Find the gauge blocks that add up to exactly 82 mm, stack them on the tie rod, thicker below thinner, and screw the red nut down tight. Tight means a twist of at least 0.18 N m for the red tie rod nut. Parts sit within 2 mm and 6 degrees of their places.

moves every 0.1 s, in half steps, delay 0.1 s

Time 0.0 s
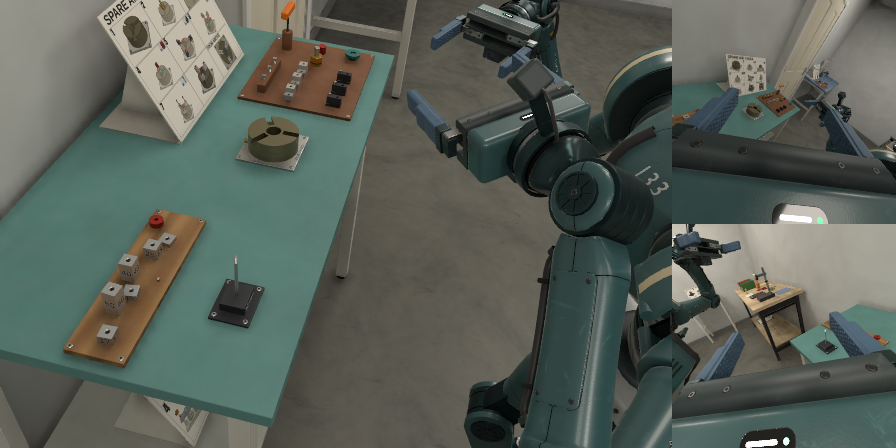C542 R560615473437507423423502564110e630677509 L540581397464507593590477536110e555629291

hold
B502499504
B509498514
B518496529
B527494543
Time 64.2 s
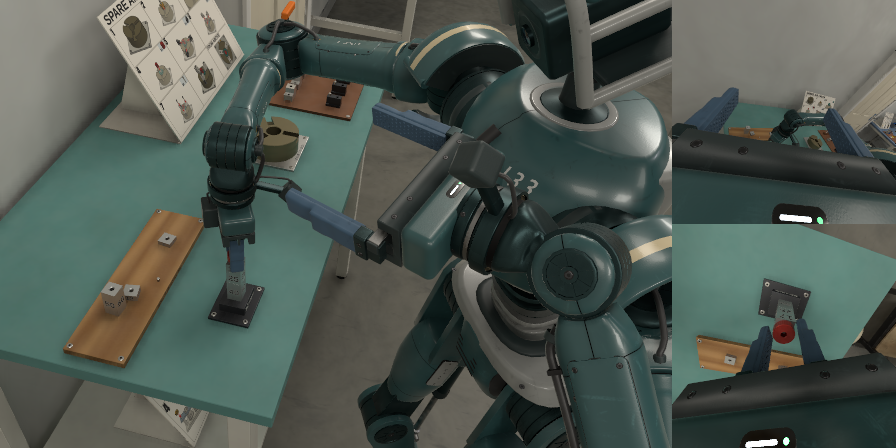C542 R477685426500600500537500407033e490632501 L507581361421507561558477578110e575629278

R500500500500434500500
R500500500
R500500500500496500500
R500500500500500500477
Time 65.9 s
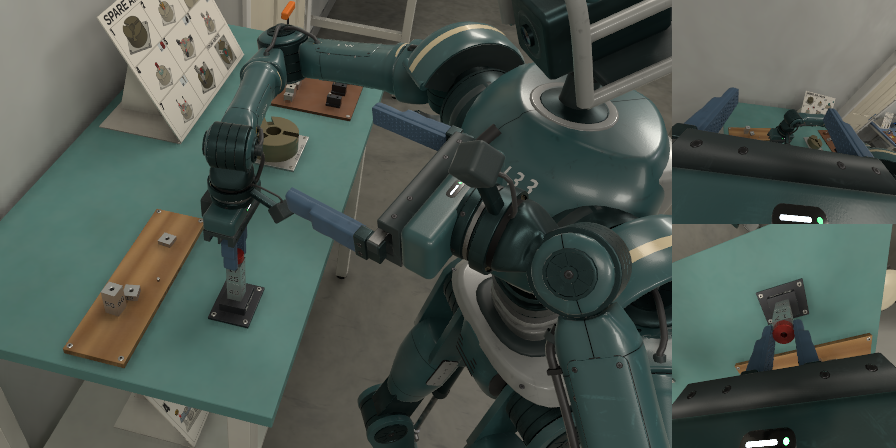C542 R477685426500600500464500407025e490634501 L507581361421507561558477578110e575629278

R499500498502614499500
R499500498502616499500
R499500498502616499500
R499500498502614499500
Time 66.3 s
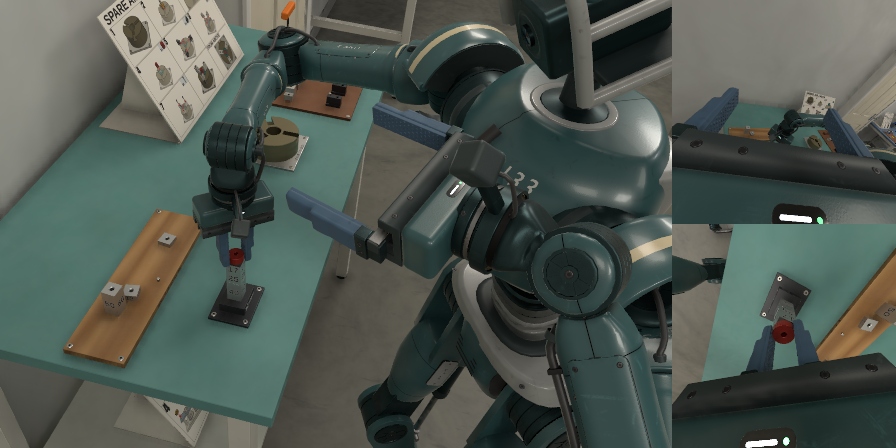C542 R477685426500600500411500454025e490635501 L507581361421507561558477578110e575629278

R499500498502614499500
R499500498500614500500
R498500497500614500500
R496500498500614500500
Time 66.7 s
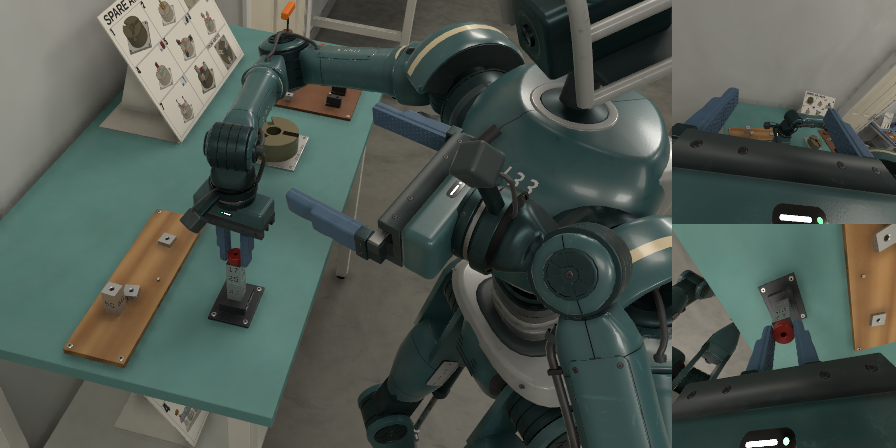C542 R478685426500600500410500543025e491637500 L507581361421507561558477578110e575629278

R496500498500614500500
R496500498500616500500
R497500499500614500500
R497500499500614500500e501504497
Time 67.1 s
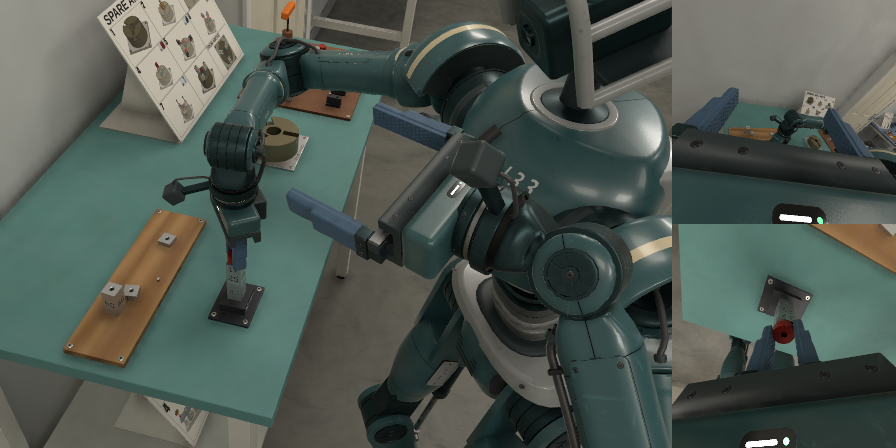C542 R478685426500600500470500595025e491640500 L507581361421507561558477578110e575629278

R496500500502614499500
R497500499502608499500
R500500500500570500500
R501500497498528501500
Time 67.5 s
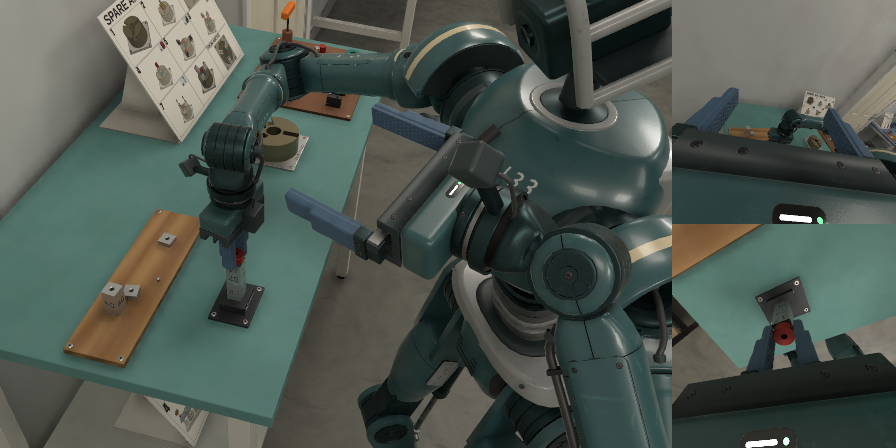C542 R477685426501600501538499593025e492641499 L507581361421507561558477578110e575629278

hold
hold
R499500498500502500518
hold
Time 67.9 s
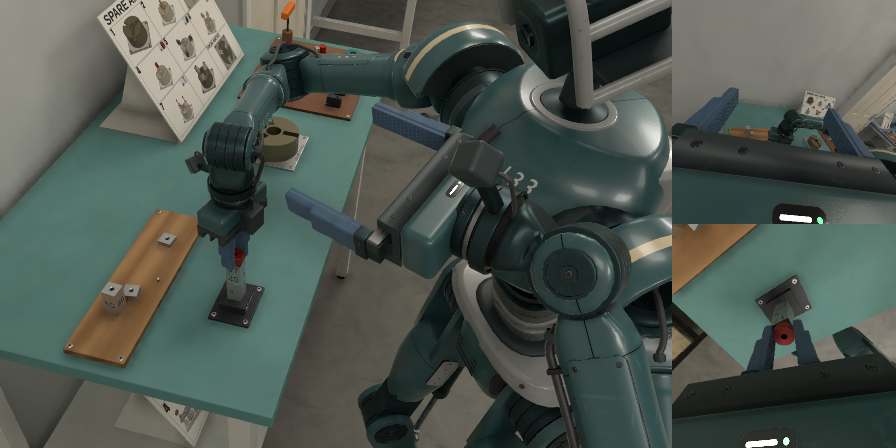C542 R477685426500600500549500587024e492642499 L507581361421507561558477578110e575629278

hold
hold
R503498501500500500507
R503480501
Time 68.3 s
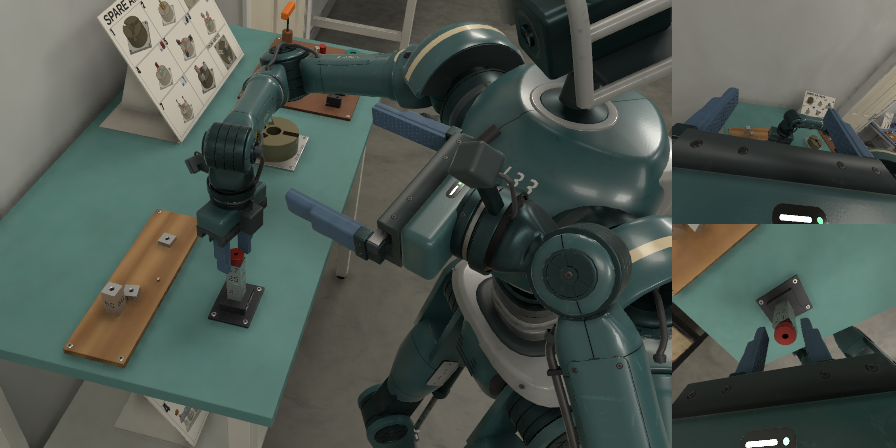C542 R477685426500600500549500587042e492642499 L507581361421507561558477578110e575629278

R500458500500500500512
R503438501498500504500e492468507
R505428501493500511510e495452515
R511434507490500519500e503454526
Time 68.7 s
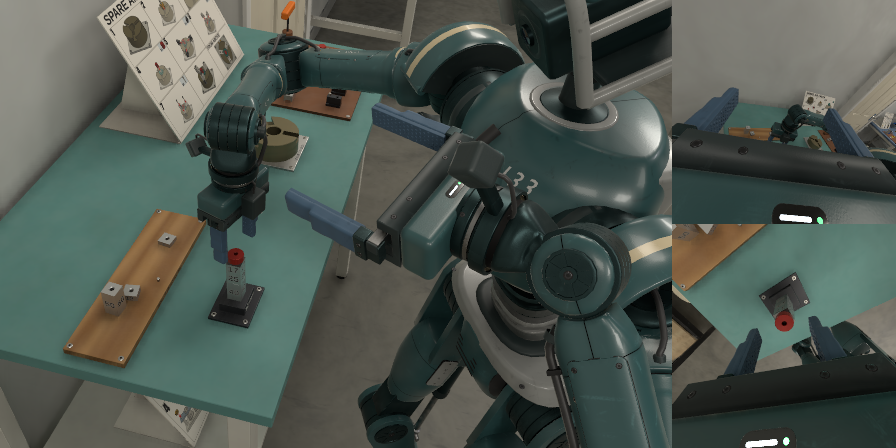C542 R477678426499600499549501587061e491638499 L507581361421507561558477578110e575629278

R516446507488500528506
R517454506488500530500
R516458507487500529504
R514462508486500527500
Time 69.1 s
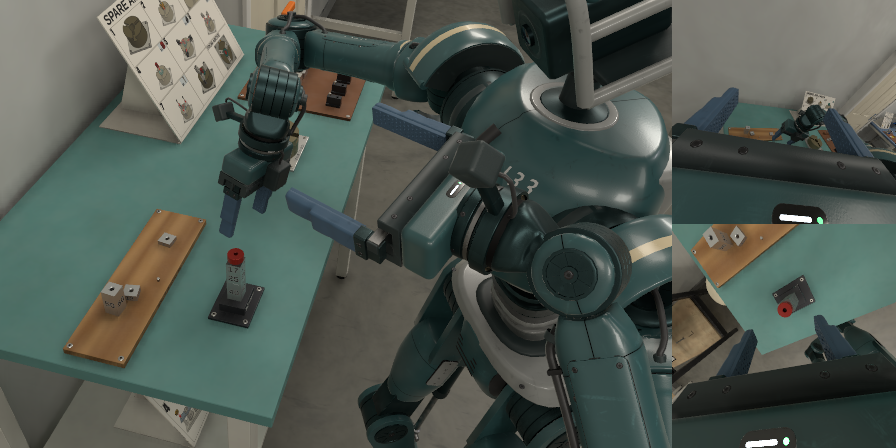C542 R481664427478597490547519586078e492631505 L507581361421507561558477578110e575629278

R513466506489500525500
R510474506492500518500
R506484503495500512500
R503494501
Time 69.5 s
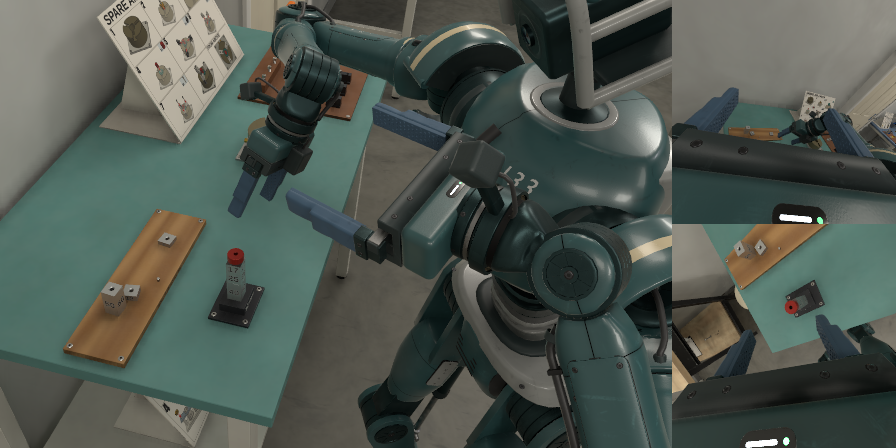C542 R483658429463591483543533584078e496629510 L507581361421507561558477578110e575629278

R500498500498500501505
hold
hold
hold
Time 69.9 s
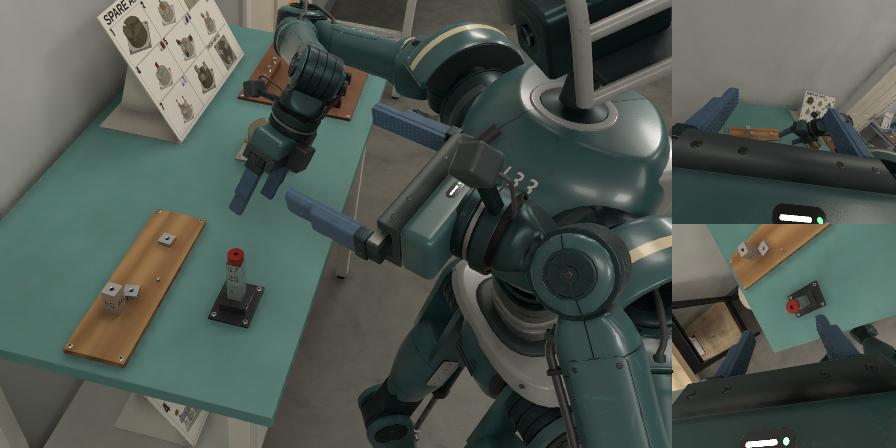C542 R483657429462591482542535584078e496628511 L507581361421507561558477578110e575629278

R500500500500500500505
R500500500500500500497
hold
hold
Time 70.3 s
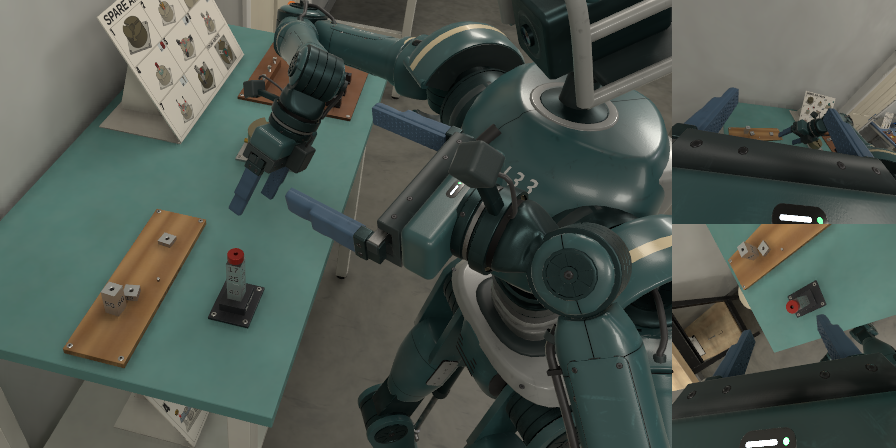C542 R483657429462591482542535584080e496628511 L507581361421507561558477578110e575629278

hold
hold
hold
hold
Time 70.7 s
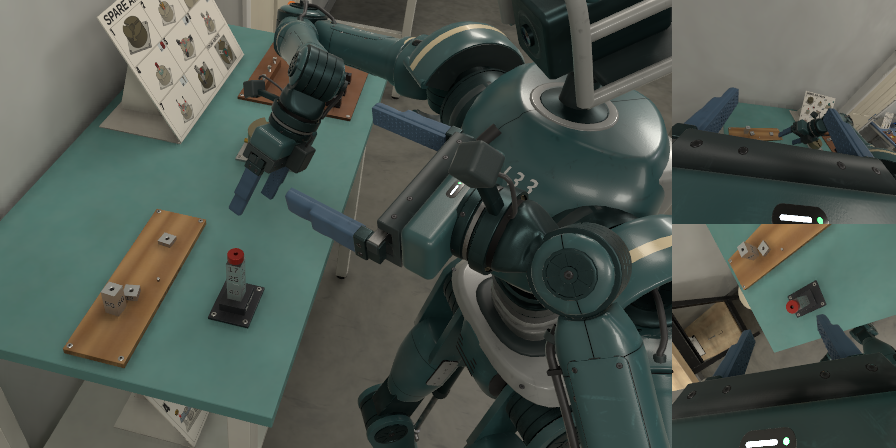C542 R483657429462591482542535584080e496628511 L507581361421507561558477578110e575629278

hold
hold
hold
hold
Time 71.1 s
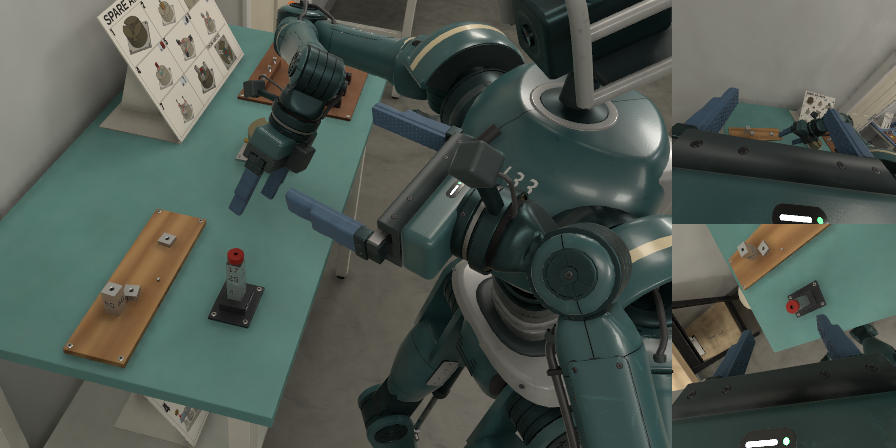C542 R483657429462591482542535584080e496628511 L507581361421507561558477578110e575629278

done
